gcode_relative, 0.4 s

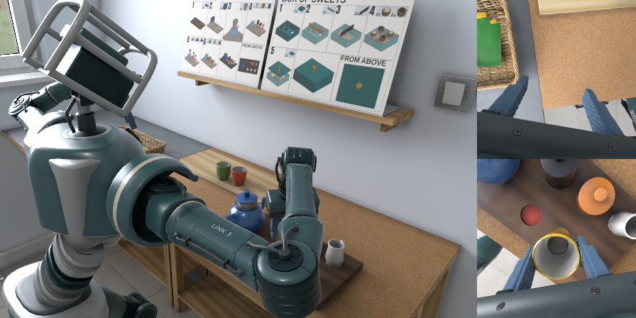R 320 -344 117, 14 16 -98, 76 -65 0, 55. L 346 368 224, 24 -10 -97, -34 -94 1, 77. Base. Camera -306 -769 631, 67 63 -40, 69 -73 1

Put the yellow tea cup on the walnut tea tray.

T1 G91 G1 X0.7 Y-0.9 Z-39.0 A0.0 B0.0 C0.0 S42.8
